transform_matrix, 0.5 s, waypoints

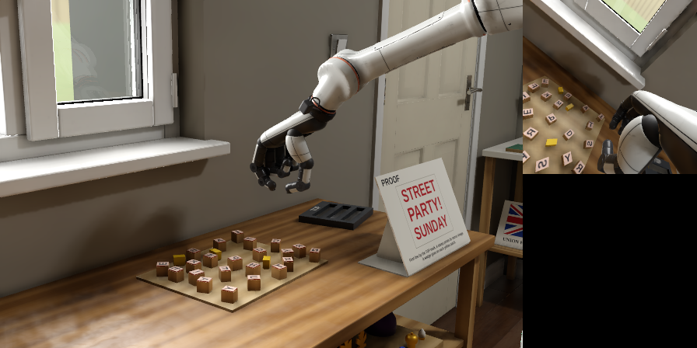R 696 -42 892, -1 0 -100, 98 -20 -1, 13, tips 24 42 155, 25 90 156, 9 62 106, -14 57 94, -31 55 85. Base. Camera 179 1162 1218, 42 -88 -21, -90 -43 1
matrix: 0.201 0.980 -0.007 0.696 0.980 -0.201 -0.003 -0.042 -0.004 -0.006 -1.000 0.892; gripper: 0.013; thumb: 0.024 0.042 0.155; index: 0.025 0.090 0.156; middle: 0.009 0.062 0.106; ring: -0.014 0.057 0.094; little: -0.031 0.055 0.085
base: 0.000 0.000 0.000

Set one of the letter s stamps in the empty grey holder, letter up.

matrix: 0.201 0.980 -0.006 0.696 0.980 -0.201 -0.003 -0.042 -0.004 -0.005 -1.000 0.882; thumb: 0.025 0.043 0.155; index: 0.025 0.091 0.157; middle: 0.009 0.062 0.105; little: -0.030 0.055 0.085
